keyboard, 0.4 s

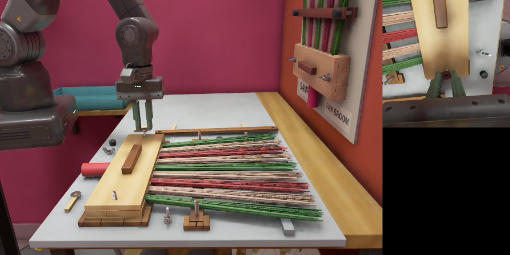R -131 267 766, 0 100 0, -100 0 4, 18. Base. Camera 349, -1 34 94, 100 4 0

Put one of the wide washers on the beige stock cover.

> a1 f2 s1 x17
